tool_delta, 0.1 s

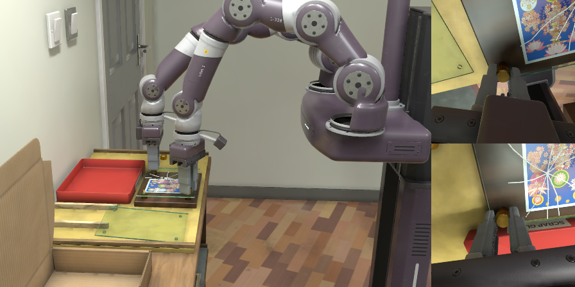R -170 553 1453, 0 100 1, -1 1 -100, 20. L -63 551 1284, 1 100 0, 49 0 87, 20. Base. Camera 613, 0 32 95, 100 -1 0

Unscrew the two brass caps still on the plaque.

R500501500499501444480 L500500500501500444480 B500500500
